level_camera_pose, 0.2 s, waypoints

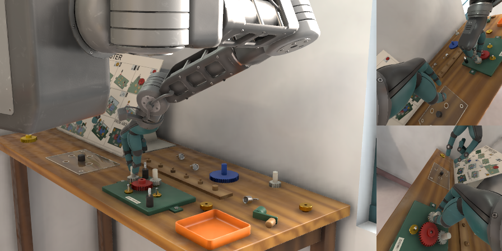R -133 423 1274, -1 100 0, -48 -1 88, 1, tips 15 35 124, 16 56 126, 7 45 63, -10 43 56. L -262 335 1403, 0 100 0, -96 0 -27, 12, tips 15 -28 124, 15 -66 126, 7 -43 74, -10 -40 66. Base. Camera 1278, 0 24 97, 100 1 0
R467606569499600500452499588001t500500500i500500500m500500500r500500500 L435584601500600500404500473012t500500500i500500500m500500500r500500500 B500500500

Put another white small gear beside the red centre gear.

R467607569499600501452499588000t502514496i502487495
